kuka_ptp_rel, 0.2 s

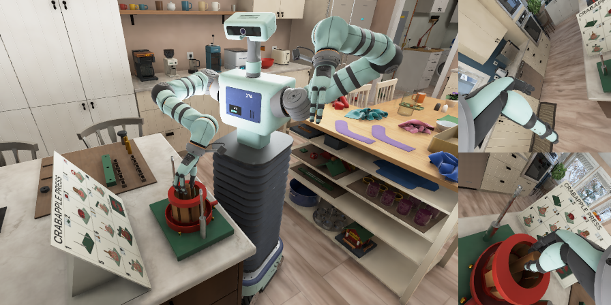R joints 96 16 -82 81 86 -96 123, 504 99 148, 0 2 -100, 100 -6 0, 17, tips 10 28 106, 19 56 107, 2 60 107. L joints 53 135 -18 122 140 -93 79, 311 392 423, 0 0 -100, -91 -42 0, 81, tips 13 10 103, 18 -89 104, 3 -90 105. Torso joints 331. Base. Camera 924 603 644, -68 -54 -49, -63 78 1

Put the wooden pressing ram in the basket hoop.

R: PTP_REL {A1 -0.02, A2 -0.04, A3 0.01, A4 -0.11, A5 -0.01, A6 0.04, A7 -0.10}
R: GRIP(2.4)
R: SET_thumb({thumb_x -2.1, thumb_y -12.9, thumb_z 2.6})
R: SET_index({index_x 0.5, index_y 7.8, index_z 1.0})
R: SET_middle({middle_x -0.5, middle_y 8.6, middle_z 1.8})
L: PTP_REL {A1 -0.11, A2 -0.07, A3 0.07, A4 -0.06, A5 -0.05, A6 -0.01, A7 0.01}
